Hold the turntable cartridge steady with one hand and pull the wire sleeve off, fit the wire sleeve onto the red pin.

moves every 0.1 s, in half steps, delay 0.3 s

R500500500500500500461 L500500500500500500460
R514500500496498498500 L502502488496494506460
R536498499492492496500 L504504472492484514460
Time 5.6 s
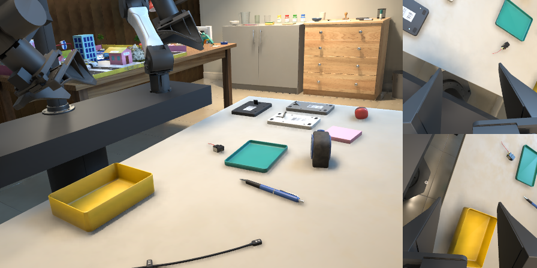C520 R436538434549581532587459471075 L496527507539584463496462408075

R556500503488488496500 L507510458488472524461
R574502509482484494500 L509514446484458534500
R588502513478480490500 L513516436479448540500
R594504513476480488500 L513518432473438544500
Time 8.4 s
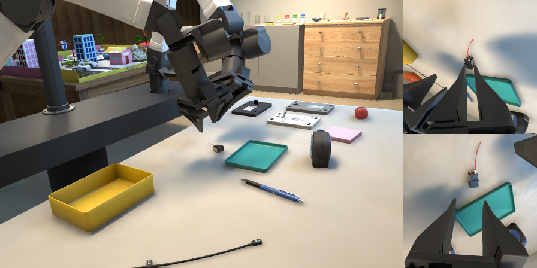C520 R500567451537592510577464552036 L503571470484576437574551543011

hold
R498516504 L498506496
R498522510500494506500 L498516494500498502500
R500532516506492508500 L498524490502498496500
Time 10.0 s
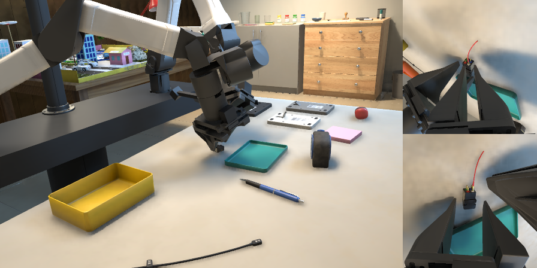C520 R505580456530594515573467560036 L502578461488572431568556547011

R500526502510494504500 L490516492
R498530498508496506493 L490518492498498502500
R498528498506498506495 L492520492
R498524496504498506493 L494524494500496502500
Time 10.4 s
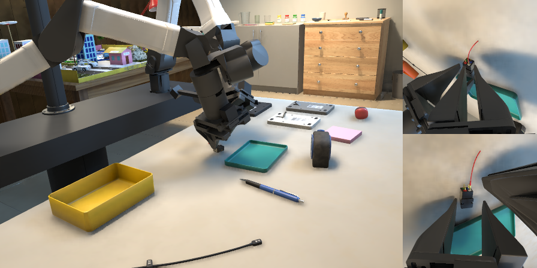C520 R505579456530594517572466560030 L502578461488571431568556547011

L492524496
R494516494500500504493 L490522496
R486528492496500508500 L486522498
R472544488492500514494 L486520500504498502500
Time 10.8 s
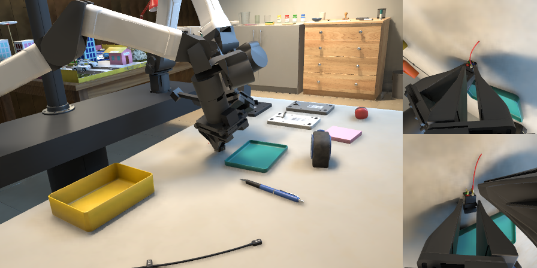C520 R505581456529594519572466560020 L501579460489570430568557546011

R470546486
R470546486492500514494
L492516504
hold
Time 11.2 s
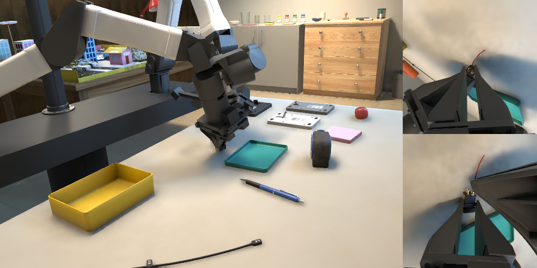C520 R506580456529594519572465560016 L501580459489570430568557546011

L494516504
L500514496500500500500
L506514490496502498500
L500514488492504502500
L492512488492506506497
L492510490494506504500
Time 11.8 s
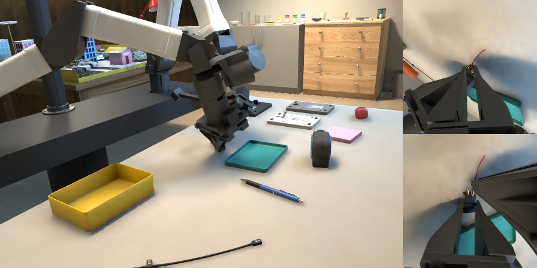C520 R506581456529594519572466560016 L501580459489570430568557546011

L498510494496502502500
L502502494
L504496494498500498500
hold
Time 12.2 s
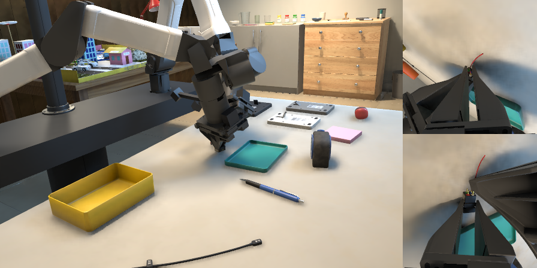C520 R506581456529594519572466560016 L500582458488569429568558545006

hold
L502496496498500498497
L502496498
L502496498498500500500
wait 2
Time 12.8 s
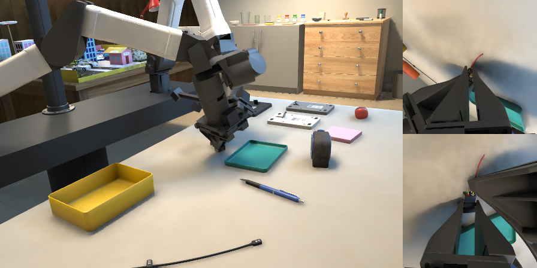C520 R506581456529594519572466560016 L500582458488569429568558545006

R484550466486504510500 L476502510504504510500
R491558444478508508500 L452510527508508520500
R499568422472512506500 L429516543514510530500
R505576404466516504500 L411520557521510540500
R507578400 L405516561
R505576404 L407512561
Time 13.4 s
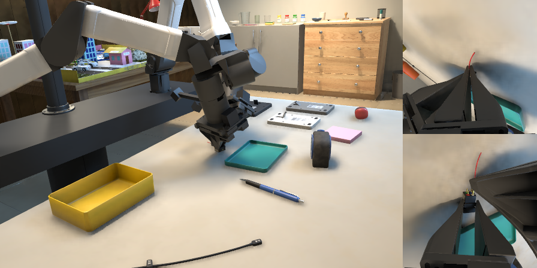C520 R506581456529594518572466560016 L500582458488569429568558545001

R499566426472512506500 L423506549514508528500
R491556450480508508500 L450500529508506514497
R482544474488504510500 L496490500498500492500
R474536492494500512500 L524486482492496478500
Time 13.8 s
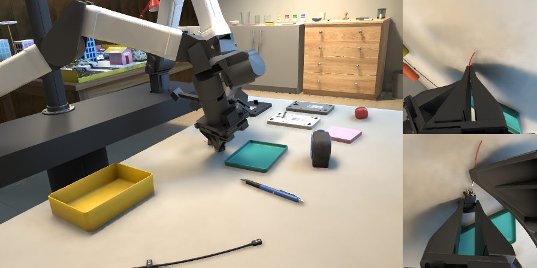C520 R506582455529594517573467560016 L496583462482570431564561546001

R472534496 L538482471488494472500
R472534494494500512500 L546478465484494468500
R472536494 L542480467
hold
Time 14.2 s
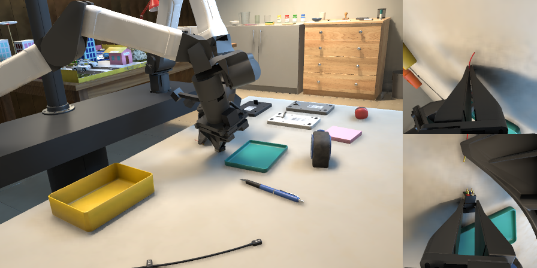C520 R506581455529594518572466560016 L492583464479571433563563546001

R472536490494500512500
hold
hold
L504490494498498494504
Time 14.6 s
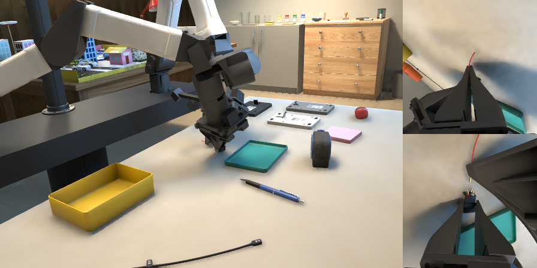C520 R506581456529594518572466560016 L497582460487569429568559544001

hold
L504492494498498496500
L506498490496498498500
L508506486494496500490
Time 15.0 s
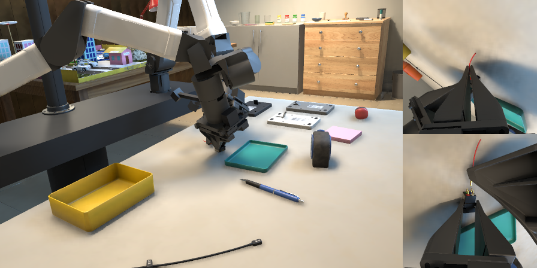C520 R506581456529594518572466560016 L498582460488569428569558544001

L502508484492500504500
L494508486492502508500
L492512492496502508500
L496510494498500506500
L502502494498500502500
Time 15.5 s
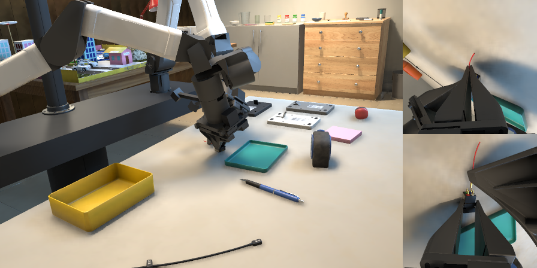C520 R506581456529594519572466560016 L498582459489568428569558544001

L504496496
L504496496498500498500
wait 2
L510494490494504492500
L516492486492506486500
L512494490494504490500
L506496496496502496500
L502496498
